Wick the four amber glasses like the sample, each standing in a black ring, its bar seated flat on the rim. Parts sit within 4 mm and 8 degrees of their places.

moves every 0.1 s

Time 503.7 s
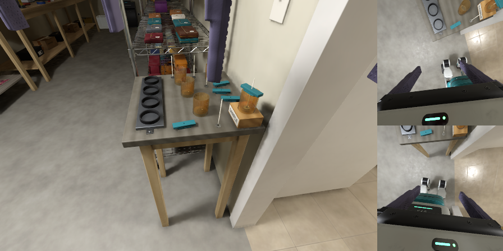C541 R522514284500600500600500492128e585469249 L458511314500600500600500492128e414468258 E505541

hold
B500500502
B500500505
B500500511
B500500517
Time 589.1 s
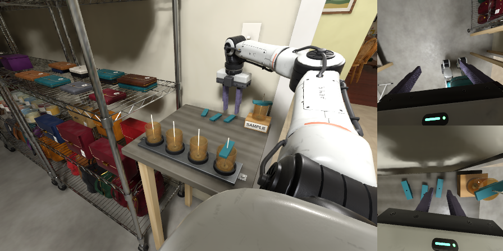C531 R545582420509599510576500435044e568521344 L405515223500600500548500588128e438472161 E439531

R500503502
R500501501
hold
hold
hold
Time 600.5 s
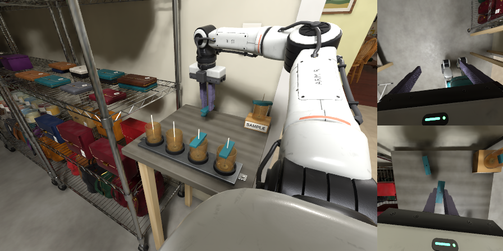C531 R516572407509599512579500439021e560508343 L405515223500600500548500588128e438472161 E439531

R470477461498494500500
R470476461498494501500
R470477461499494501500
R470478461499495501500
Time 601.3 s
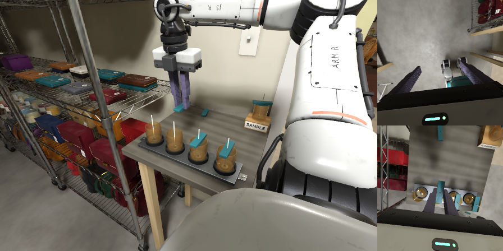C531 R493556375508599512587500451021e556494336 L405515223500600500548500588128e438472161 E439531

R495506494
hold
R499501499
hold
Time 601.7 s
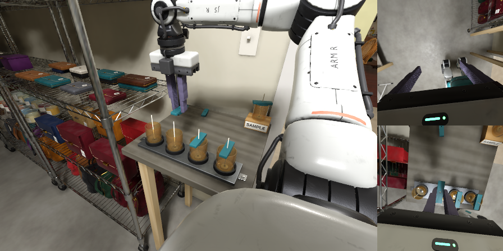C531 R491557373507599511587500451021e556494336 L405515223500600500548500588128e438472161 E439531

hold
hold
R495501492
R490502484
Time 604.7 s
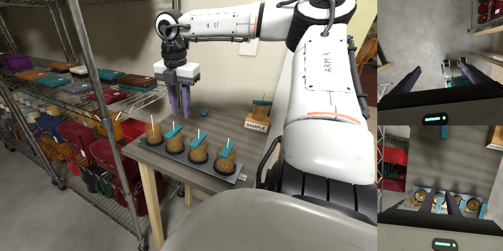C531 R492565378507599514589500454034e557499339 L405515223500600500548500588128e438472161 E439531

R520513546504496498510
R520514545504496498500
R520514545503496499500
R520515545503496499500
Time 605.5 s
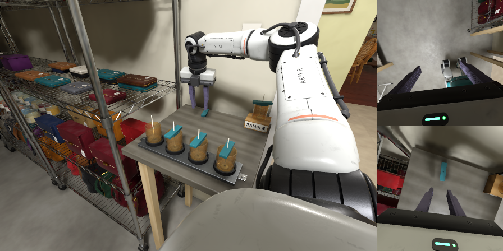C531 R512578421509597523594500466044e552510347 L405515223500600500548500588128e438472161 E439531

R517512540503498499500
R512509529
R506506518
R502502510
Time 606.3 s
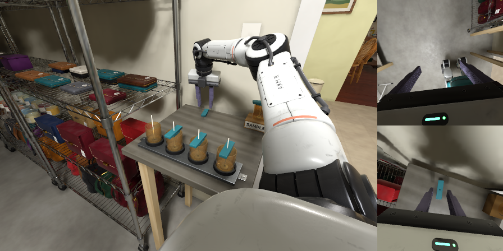C531 R518582435509596526594500467044e543515350 L405515223500600500548500588128e438472161 E439531

hold
hold
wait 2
R500505500500499500500
R500511501
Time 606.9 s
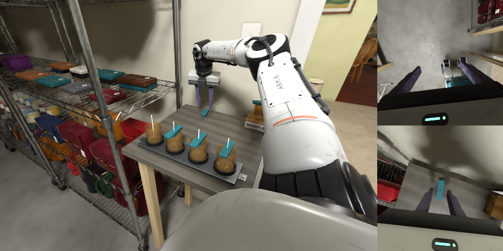C531 R518584436509596526595500468044e544515350 L405515223500600500548500588128e438472161 E439531

R501516502
R501518502501500500486
R501516501
R501511501500500501500
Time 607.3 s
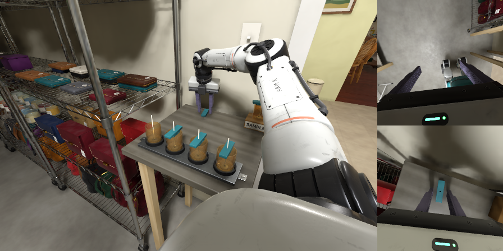C531 R518591436509596526595500468038e544517351 L405515223500600500548500588128e438472161 E439531

R500506501
hold
hold
R500499500500500500470
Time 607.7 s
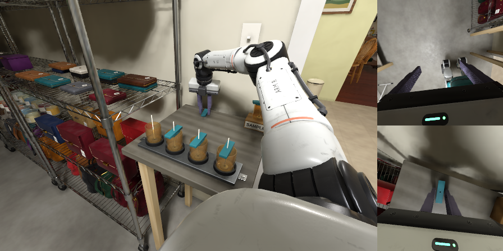C531 R518592436508596526595501468030e544518351 L405515223500600500548500588128e438472161 E439531

hold
hold
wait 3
R499493498
R496484496
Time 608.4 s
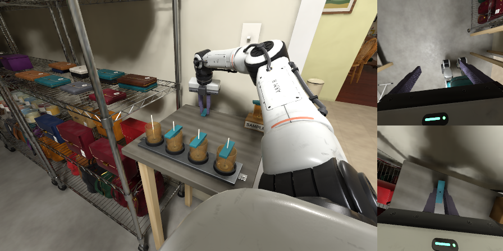C531 R518591436508596526595500468021e544517351 L405515223500600500548500588128e438472161 E439531

R489475488
R482471479500501499500
R476471473500503499500
R472474469499504500500
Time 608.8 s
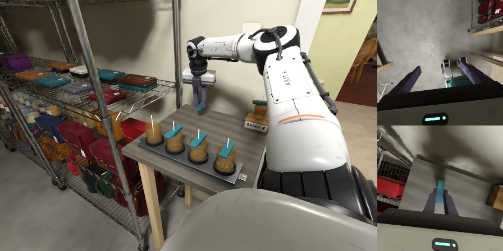C531 R510579428509596527594500466021e546510348 L405515223500600500548500588128e438472161 E439531

R470478466499504500500
R470479465499504500500
R469479465499504500500
R468480465499504500500
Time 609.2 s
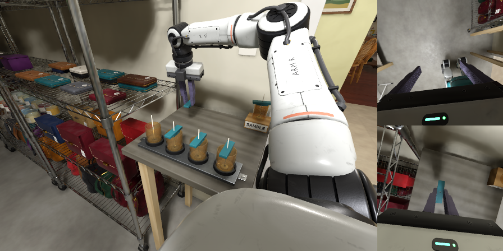C531 R497569413511596526592500460021e544501344 L405515223500600500548500588128e438472161 E439531

R469480465500504500500
R469480466500504501500
R469480465499504501500
R469481465499504500500
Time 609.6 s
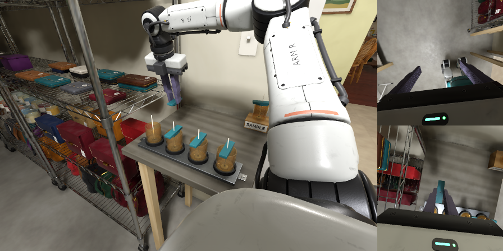C531 R483560397512596525589500454021e538492339 L405515223500600500548500588128e438472161 E439531

R469486466499503500500e483493495
R472491469500502500500e486499499
R481499479e491502501
R490505489e496504503
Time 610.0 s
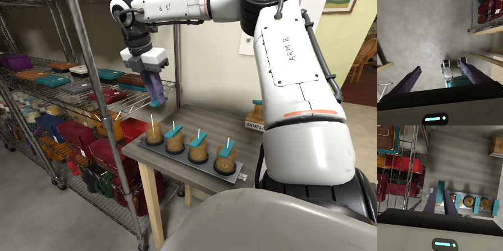C531 R472555384514596525587500451021e531490337 L405515223500600500548500588128e438472161 E439531

R496506496e500506505
R499504499e501505505
R499502499
hold
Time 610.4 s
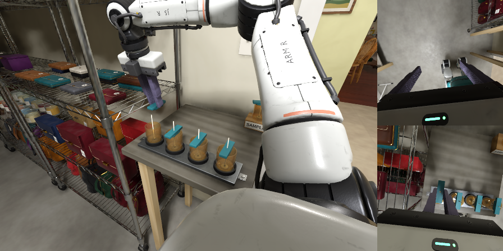C531 R471557383514596524587500451021e531492339 L405515224500600500548500588128e438472161 E439531

hold
hold
R496500493
R491502485
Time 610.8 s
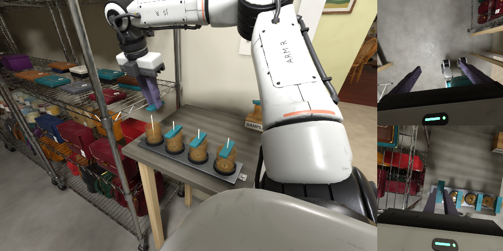C531 R469558380514596524587500451021e531492338 L405515223500600500548500588128e438472161 E439531

R490506483500501500500
R492511486
R496516492
R498519497
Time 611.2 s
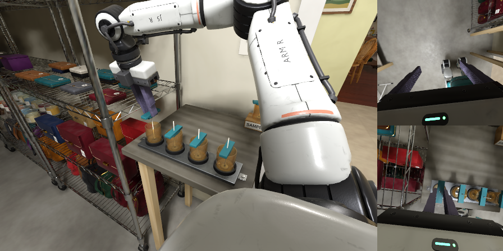C531 R467563376514596524587500451021e529491338 L405515223500600500548500588128e438472161 E439531

R500520499
R500520500
R500518500
R500515500
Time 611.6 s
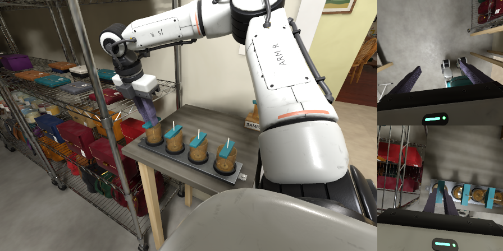C531 R467571375514596524587500451021e529493340 L405515223500600500548500588128e438472161 E439531

R500509500
hold
hold
R500501500500500500513
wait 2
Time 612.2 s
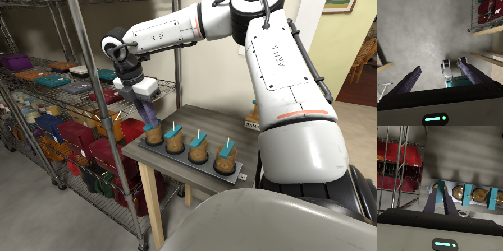C531 R466573375514596525587500451021e529494340 L405515223500600500548500588128e438472161 E439531

hold
hold
hold
R500495500
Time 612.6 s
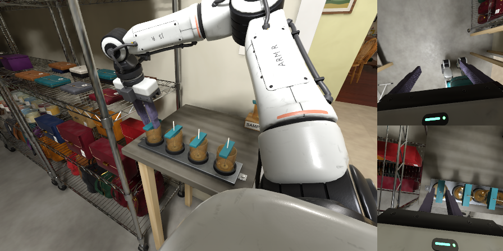C531 R467573375514596524587500451034e529494340 L405515223500600500548500588128e438472161 E439531

R500486500
R500473500
R499460500
R499451501500500500540e500493495
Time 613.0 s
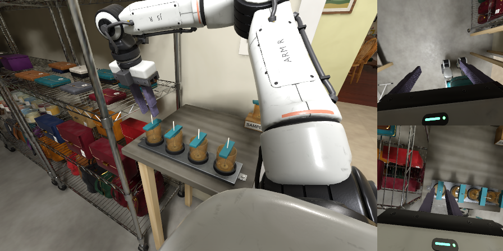C531 R466559375514596524587500451034e529491338 L405515223500600500548500588128e438472161 E439531

R500449500500500500540e499496497
R501459500500500499540e496495495
R500473500500500499540
R500485500500500500540
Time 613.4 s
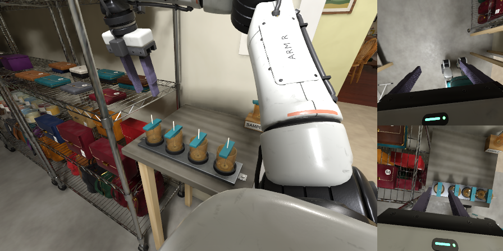C531 R466543375514596524587500451066e528489336 L405515223500600500548500588128e438472161 E439531

R500493501500500500540
R500497501500500500540
R500500500500500500540
R500500500500500500540
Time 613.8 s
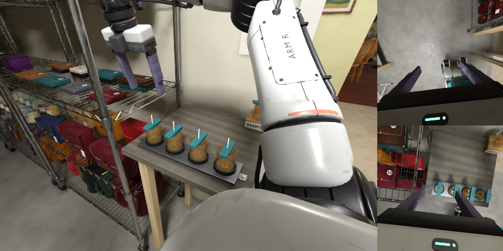C531 R467542376514596524587500451110e528488335 L405515223500600500548500588128e438472161 E439531

R500500500500500500528
hold
hold
hold
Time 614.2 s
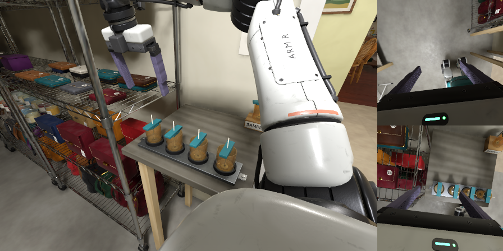C531 R466542375514596524587500451127e528488335 L405515223500600500548500588128e438472161 E439531

hold
hold
hold
hold
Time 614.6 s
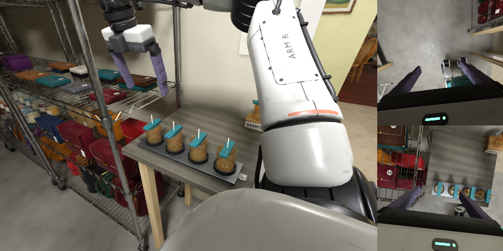C531 R466542376514596524587500451127e528488335 L405515223500600500548500588128e438472161 E439531

hold
hold
hold
hold
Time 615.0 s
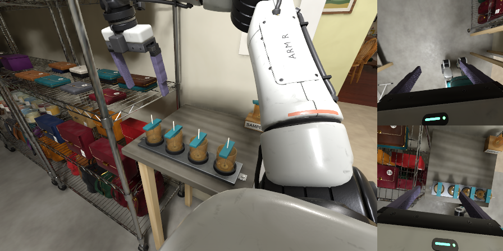C531 R466542376514596524587500451127e528488335 L405515223500600500548500588128e438472161 E439531

done
